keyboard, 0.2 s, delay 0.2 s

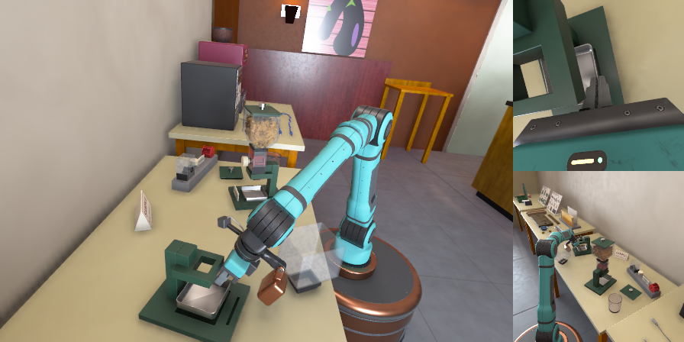R -41 546 520, -46 88 10, 30 5 95, 2. Camera 600, 4 42 91, 100 -9 0

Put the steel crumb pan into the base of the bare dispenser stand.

> f2 x2
